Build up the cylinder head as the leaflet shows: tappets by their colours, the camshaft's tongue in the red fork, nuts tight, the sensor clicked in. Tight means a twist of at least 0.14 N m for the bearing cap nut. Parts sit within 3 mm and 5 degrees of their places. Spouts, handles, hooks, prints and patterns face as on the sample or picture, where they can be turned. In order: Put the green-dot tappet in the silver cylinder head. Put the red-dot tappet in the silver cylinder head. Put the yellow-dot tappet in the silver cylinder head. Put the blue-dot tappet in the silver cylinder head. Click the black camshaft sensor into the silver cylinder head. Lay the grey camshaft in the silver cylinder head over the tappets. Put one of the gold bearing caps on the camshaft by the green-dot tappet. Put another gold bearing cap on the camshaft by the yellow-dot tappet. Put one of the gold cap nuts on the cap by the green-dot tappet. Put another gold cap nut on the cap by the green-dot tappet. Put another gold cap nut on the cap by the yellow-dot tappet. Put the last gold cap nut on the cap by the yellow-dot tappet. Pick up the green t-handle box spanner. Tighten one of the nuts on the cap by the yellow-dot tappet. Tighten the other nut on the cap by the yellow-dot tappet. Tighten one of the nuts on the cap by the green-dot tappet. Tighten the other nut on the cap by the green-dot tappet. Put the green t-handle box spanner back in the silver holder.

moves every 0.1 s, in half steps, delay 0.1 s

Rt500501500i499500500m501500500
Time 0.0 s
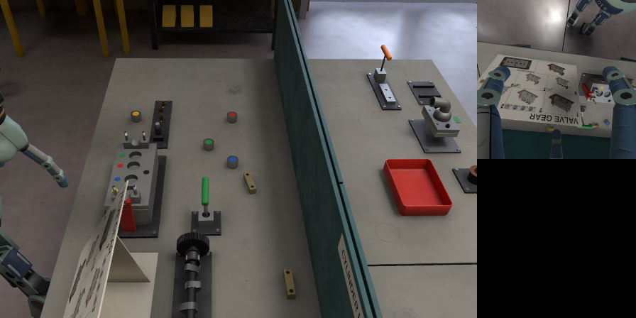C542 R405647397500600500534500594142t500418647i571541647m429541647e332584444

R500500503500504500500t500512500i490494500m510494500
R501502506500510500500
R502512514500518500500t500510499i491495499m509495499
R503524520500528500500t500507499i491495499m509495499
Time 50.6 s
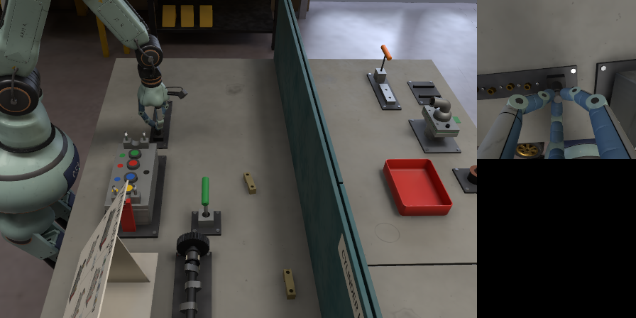C542 R444720536500600500445500416008t500489647i513508647m491506646e393590522

R504462495
R512460484500504500500
R523462470499508502500
R533464449500512500500
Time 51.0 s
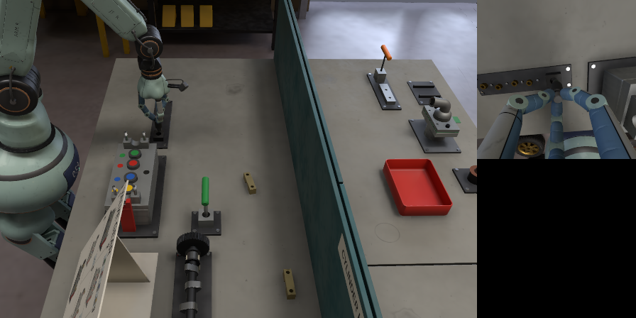C542 R445712534500600500444500417008t500489647i513508647m491506646e387588520

R541466431500514500500
R541466415500518500500
R536466402500522500500t500516491i478487486m519488487
R523470395499524502500t500518489i476486483m521487484
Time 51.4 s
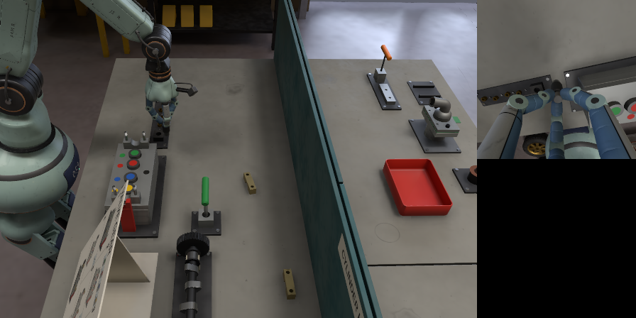C542 R454704518500600501434501425008t500489647i513508647m491506646e387587516

R508474392497526500500t500520488i474484481m524486482
R491478391498526499500t500521487i472484479m525485480
R473480395498524499500
R463484405497522500500
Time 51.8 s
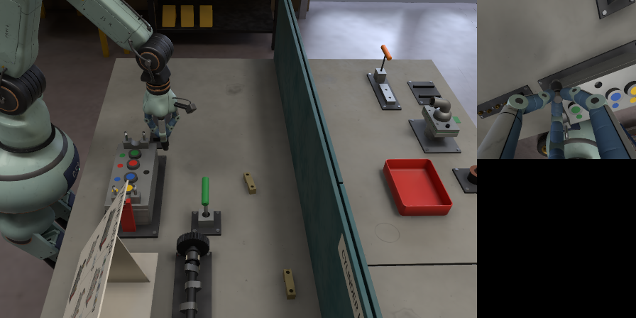C542 R455699494500600501421501439008t500490646i513507647m491506646e386587512

R461492426497518500500
R462498444499514502500
R468502459499510502500
R478508473497508500500t501518490i475486483m522486484
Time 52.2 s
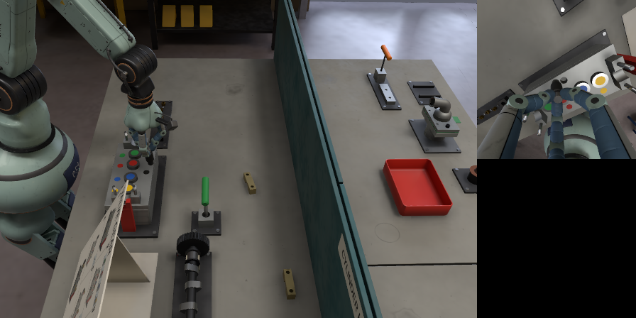C542 R446697479500600501414500450008t500490646i513507647m491506646e382586509

R488516489t501514493i479488487m518489488
R497516498i479488486
Rt501514492
Rt501515492
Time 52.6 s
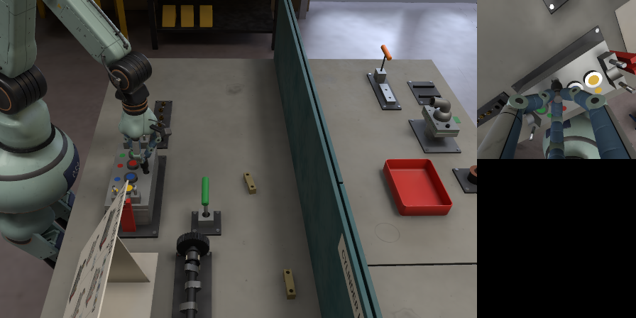C542 R444700476500600500412500452008t500489647i513507647m491506647e382586508

hold
hold
R502502501499500502500
R505504504496500502500
R504508505496500502500
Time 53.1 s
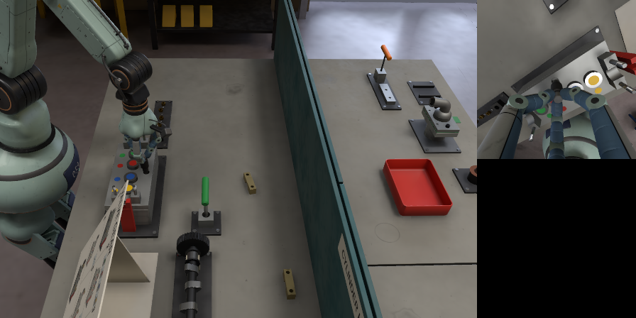C542 R444700476499600499412499452008t500489646i513507647m491506647e383586508

R502510504498500503500
R502510501
R500510500
R500510500
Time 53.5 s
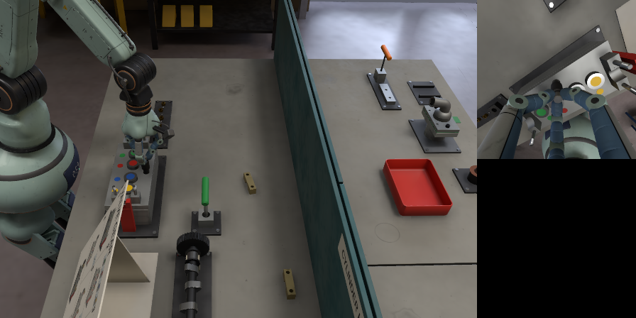C542 R445702477497600497412497452008t500489646i513507647m491506647e385587508

R500510500
R500510500
R500510500
R500508500
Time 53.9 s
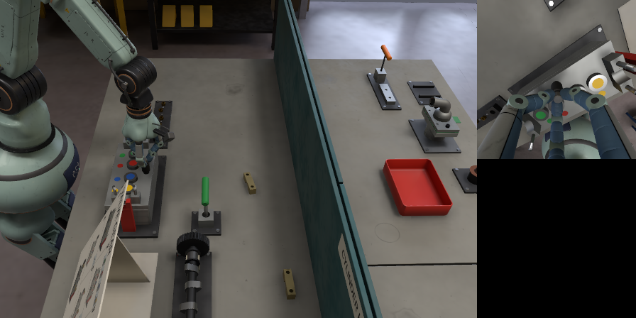C542 R445704477497600497412497452008t500489646i513508647m491506647e386587508

hold
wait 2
R500504500
R500508500
R500514500t501515492i477488485m519488487
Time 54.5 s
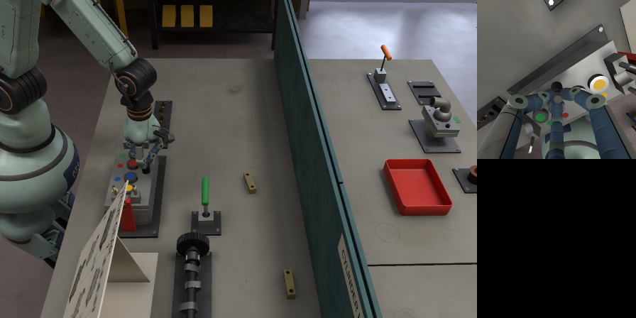C542 R445705477498600497412497452008t500489646i513507647m491506647e386587507

R500516500t501517490i475486483m521486484
R500516500t500520488i474485482m524485482
R500516500t500521487i473484480m525485480
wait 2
R501502498
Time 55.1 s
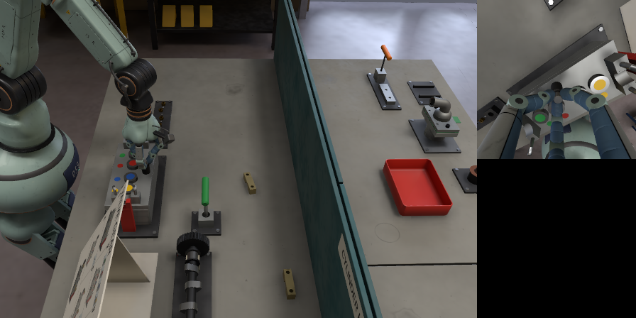C542 R445706477498600497412496452008t500489646i513507647m491506646e387588507

R500504500
R500502500
R500498500
hold
Rt500515492i479488487m519488487
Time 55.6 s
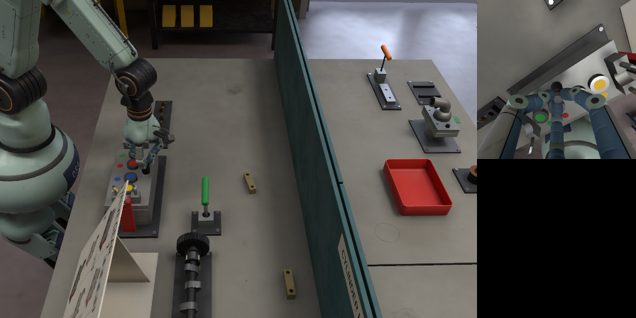C542 R445706477497600497412496452008t500490646i513508647m491506646e387588507

Ri480488487m518488487
hold
Rt500512494i485491491m514491491
Rt500504498i495497497m505497497
Rt500499500i501501500m499501500
Rt500497500i503502500m497502500
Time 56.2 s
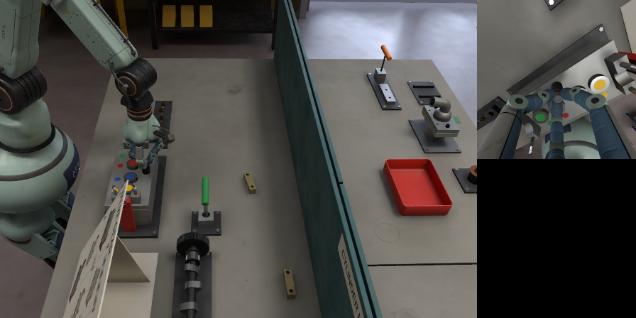C542 R445705477498600497412497452009t500488647i513508647m491506647e386588507

Rt500495500i504502500m496503500
R500500500t500483499i514508499m485508499
Rt500477500i517510500m480511500
Rt500483500i513507500m483509500
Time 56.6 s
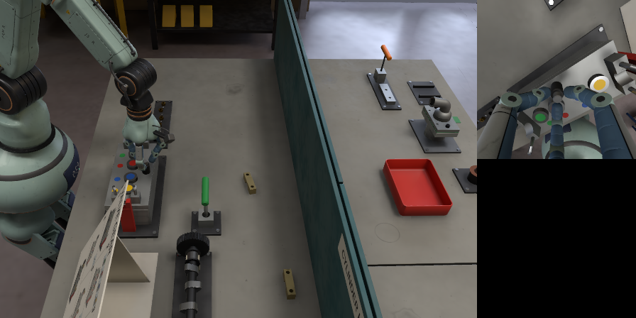C542 R445705477498600497412497452030t500477647i521513647m482511646e386587507

hold
hold
R500498500m499500500
R500484500
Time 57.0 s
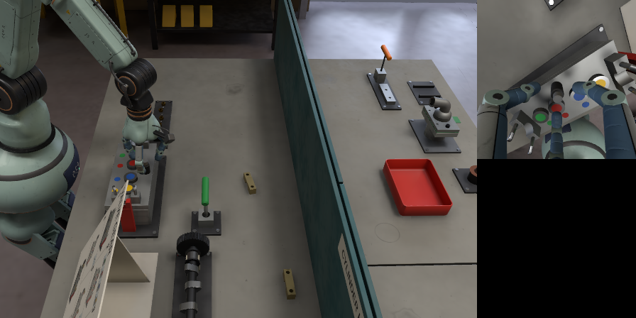C542 R445705477498600497412497452056t500464647i531518647m469518646e386587507

R501470498
R506468485500502500500
R514470468500506500500
R524478448501512498500
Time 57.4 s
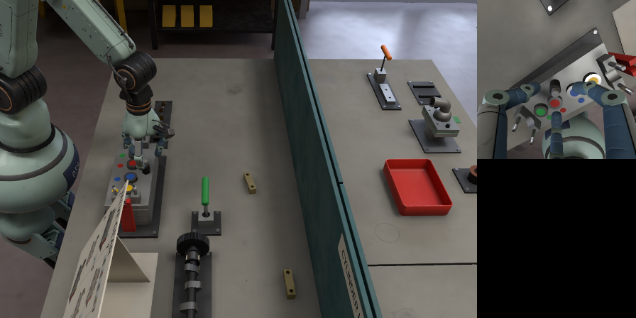C542 R446700475498600497412497453056t500464647i531518647m469518646e384587508

R530486430501516498500
R537494410501518498500
R546498395501522498500
R549504387501524498500
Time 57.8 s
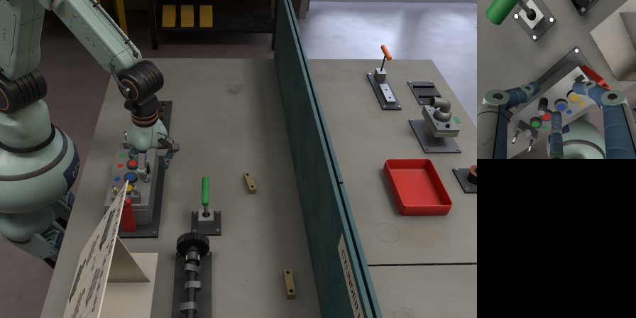C542 R453697459499600499407498464056t500464647i531518647m469518646e390590502

R549508384500524500500
R549514387500524500500
R549518387500524497500
R548524389500524497500
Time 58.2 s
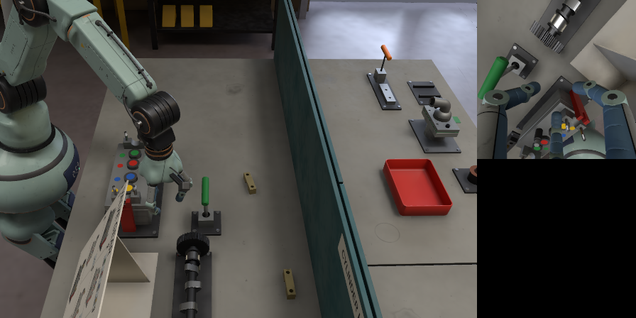C542 R464698434498600501402499482056t500464647i531518647m469518646e403600486

R547528390501524498500
R545536396501522498500
R541542408500520497500
R530544433498516499500
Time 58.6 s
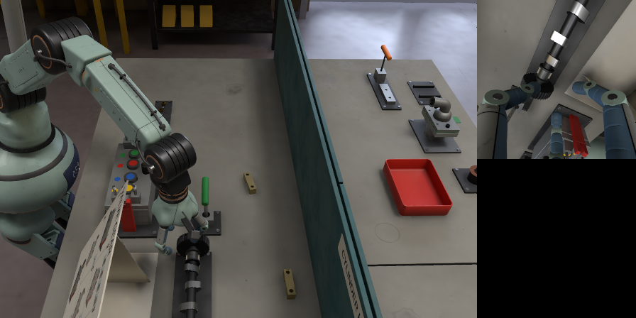C542 R474705411499600503400499499056t500464647i531518647m469518646e414618469

R521544456498510499500
R512540477
R504534491498502499500
R500518500
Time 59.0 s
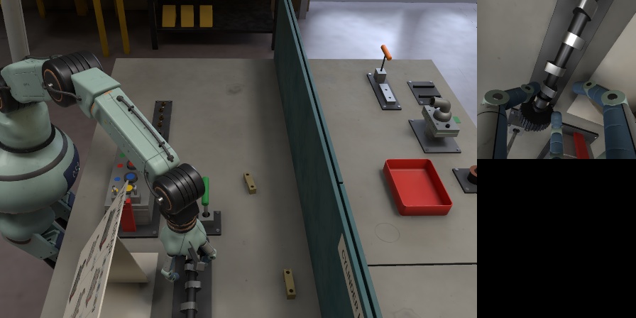C542 R478714402500600503400500506056t500464647i531518647m469518646e418632460

R500506503500500500500
hold
hold
R501512498
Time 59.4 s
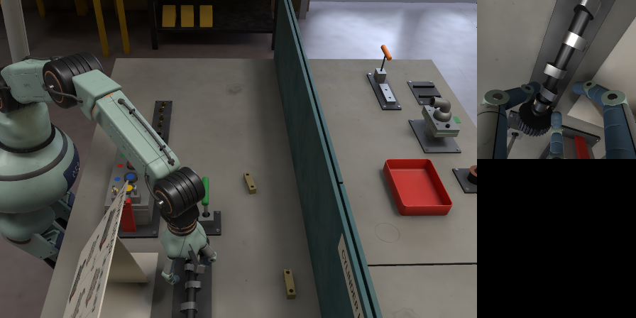C542 R478716402500600503400500506056t500464647i531518647m469518646e419633460

R500524497
R500530497
R500532500
R500532500
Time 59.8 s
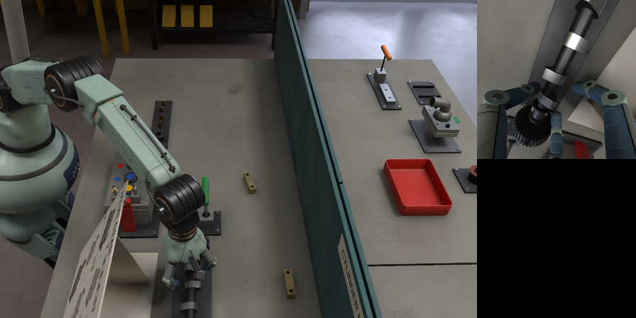C542 R478721402500600503400500506056t500464647i531518647m469518646e419635459

R500530500
R500528500
R500522500
R500514500
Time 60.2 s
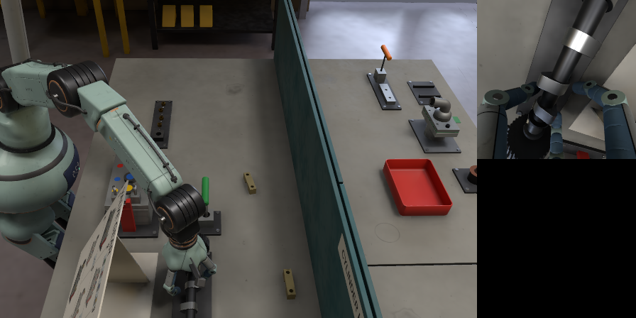C542 R478727402500600503400500506056t500464647i531518647m469518646e420637458

hold
hold
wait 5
R498500499t500505500i495497500m504498500
hold
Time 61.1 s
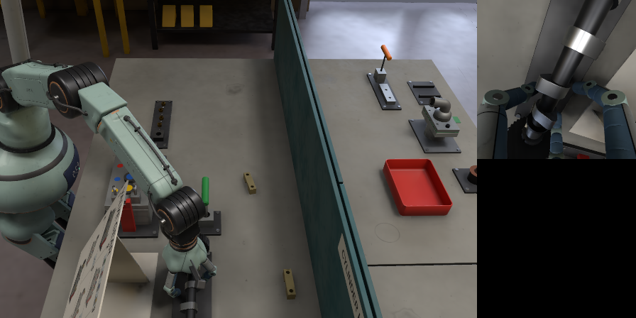C542 R478728402500600503400500506055t500464647i531518647m469518646e420638458

Rt500505500i495497500m504498500
Rt500505500i495497500m504498500
Rt500505500i495497500m504497500
Rt500505500i495497500m504497500
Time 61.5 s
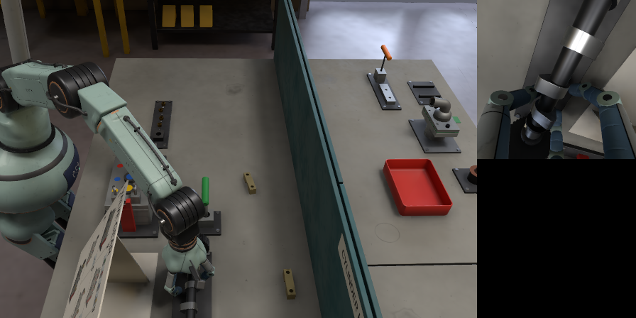C542 R478728401500600503400500506042t500471647i525514647m474515646e420638458

Rt500505500i495497500m504497500
Rt500505500i495497500m504498500
Rt500501500i495497500m504498500
R500500500i495497499m504498500
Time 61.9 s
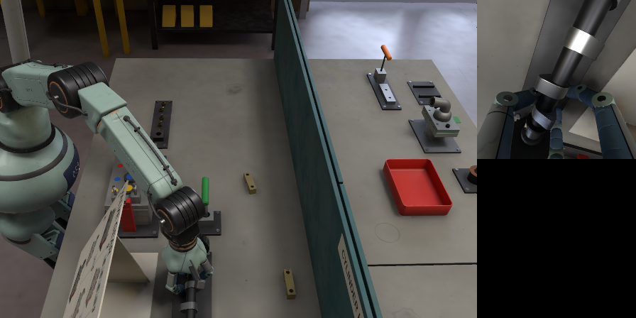C542 R478728401500600503400500506031t500476647i519511647m479512646e420638458

Ri495497499m504498500
Ri495497500m504498500
Ri496498500m504498500
Ri496498500m504498500
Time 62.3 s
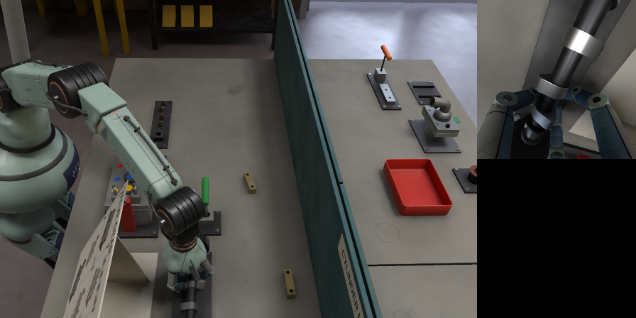C542 R478728401500600503400500506024t500476647i513508647m483510647e420638458

Ri495497500m504497500
Rm504497500
Ri496497500m504497500
Ri495497500m505498500
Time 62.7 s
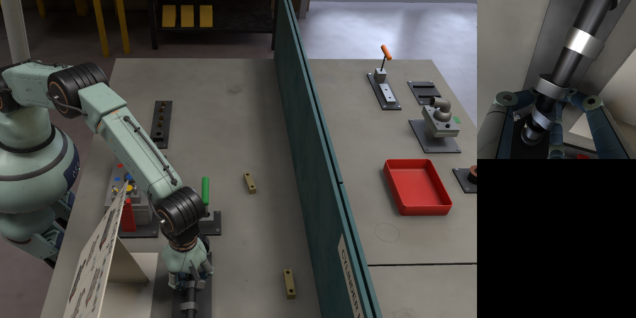C542 R478728401500600503400500506016t500476647i508505647m487507647e420638458

Rm505498500
Rm505497500
Rm505497500
Rt500502500i498499499m502499499
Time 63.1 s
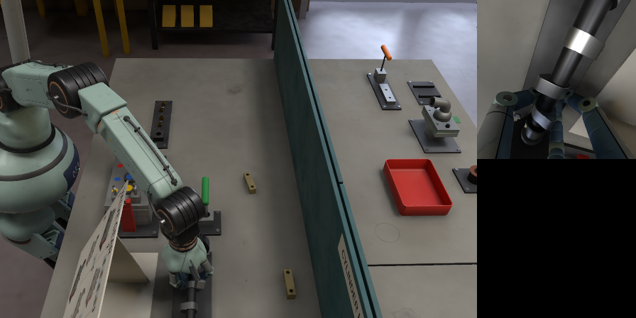C542 R478728401500600503400500506011t500476647i505502647m492505647e420638458

Rt500509497i489494493m510494493
Rt500516493i480490486m518489486
Rt500520490i475487480m523487481
Ri477491482
Ri479493485
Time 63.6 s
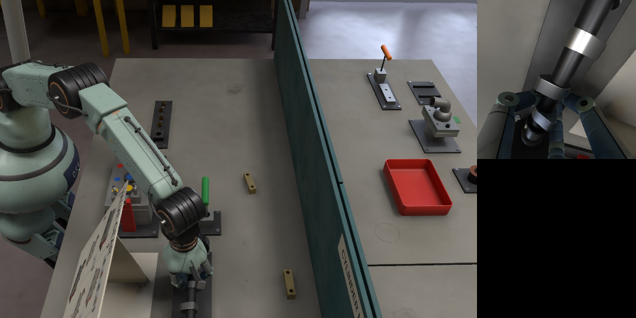C542 R478729402500600503400500506005t500480645i501496643m495504645e420638458

Ri482494487m518484485
R500488500m517484485
R500478500t500517492
R500468500
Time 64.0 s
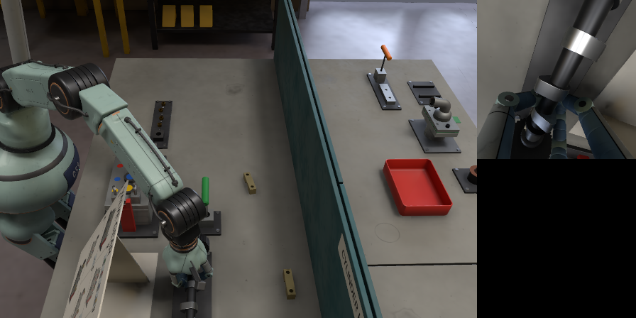C542 R478729401499600503400499506005t500480645i499495642m500507644e421638458

R500460500
R499462502
R499456502
R500464500
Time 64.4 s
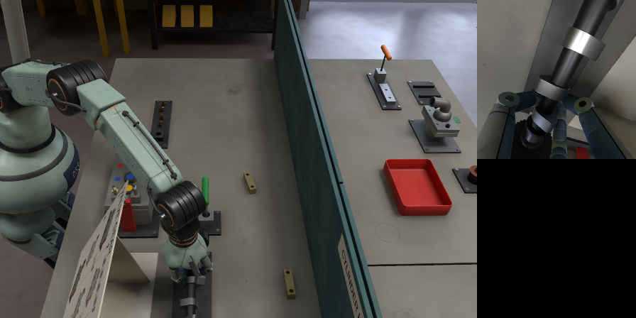C542 R478723402499600503400499506005t500481645i499495642m500508644e420636459

R500478500
hold
hold
Ri481493486
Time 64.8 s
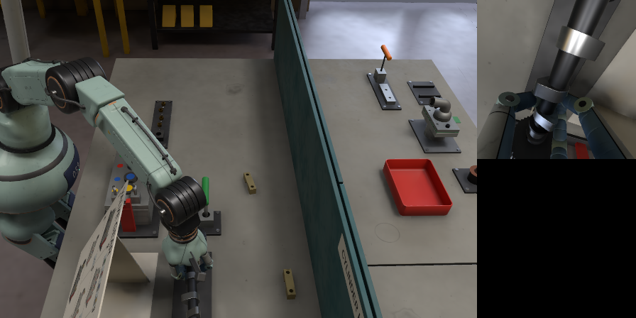C542 R478721401499600503400499506005t500481645i500495643m501508644e419635459

hold
hold
R496488502
hold
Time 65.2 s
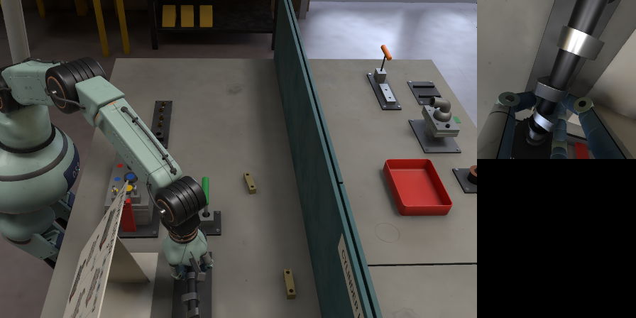C542 R478721401499600503400499506005t500481645i500495643m501508644e419635459

hold
hold
R499476502
R498458503
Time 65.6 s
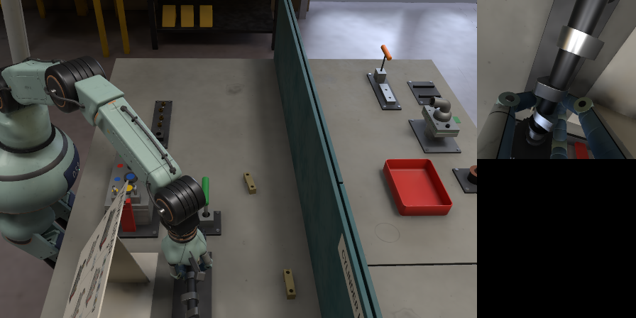C542 R478720402499600503400499506005t500481645i500495643m501508644e419635459

R496438509
R493426520
R487416535
R480414550501502498500
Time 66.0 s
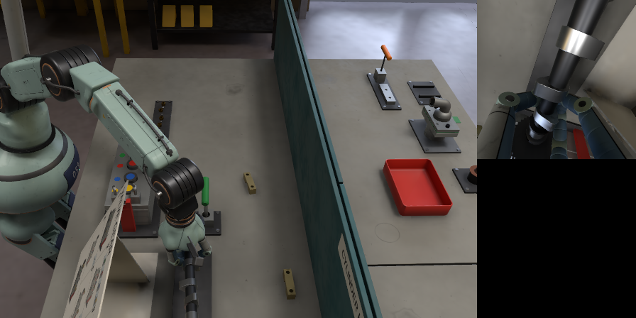C542 R477709404500600503400499506005t500481645i500495643m501507644e418629462

R476416562
R473424570
R471432573503500500500
R468438573503502500500
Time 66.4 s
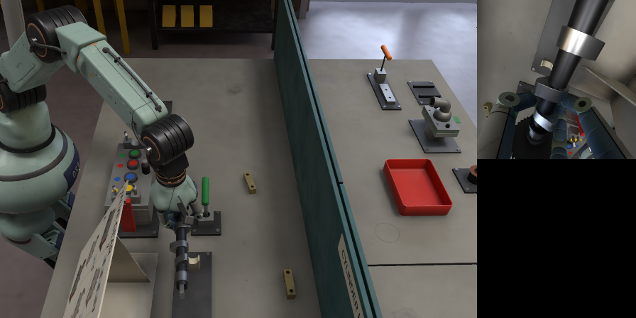C542 R472694418500600503400500507005t500481645i500495643m501507644e411613472

R468440576
R469440579503502500500
R467444578
R466446579503502500500
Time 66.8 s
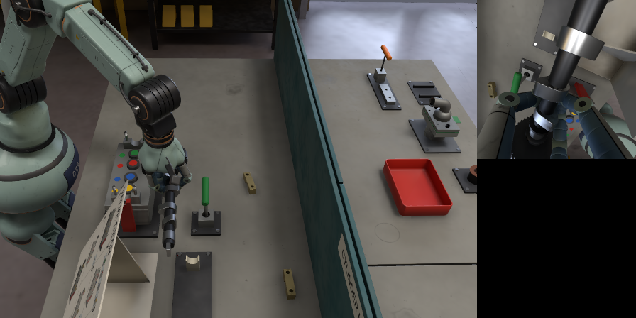C542 R465683435500600504400500508005t500481645i500495643m501508644e402600485

R465448581
R463450583503502500500
R460454580504502501500
R460456580504502501500
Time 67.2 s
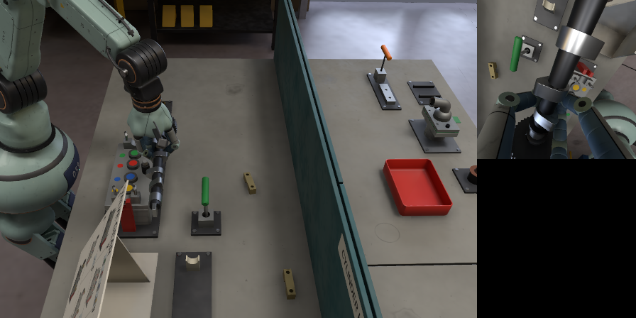C542 R457674452500600505400499510005t500481645i500495643m501508644e391591498

R457462581504502501500
R455470581504502501500
R450484580503504500500
R449496579503504500500i481494485
